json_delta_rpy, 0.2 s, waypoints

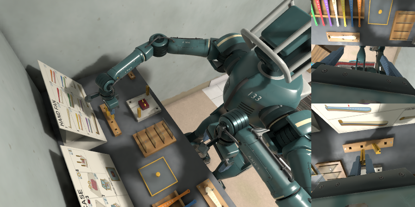R 608 -234 892, 0 0 -100, 28 -96 0, 14. L 307 173 1070, 0 0 -100, 0 -100 0, 110. Base. Camera 622 386 1768, -22 -55 -81, -95 32 4

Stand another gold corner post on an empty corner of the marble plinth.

{"right": {"position": {"x": -17.9, "y": -14.9, "z": 11.2}, "rotation": {"roll": 0.0, "pitch": 0.0, "yaw": 13.6}, "grip": 0.08}, "left": {"position": {"x": -0.1, "y": -0.3, "z": 0.1}}}
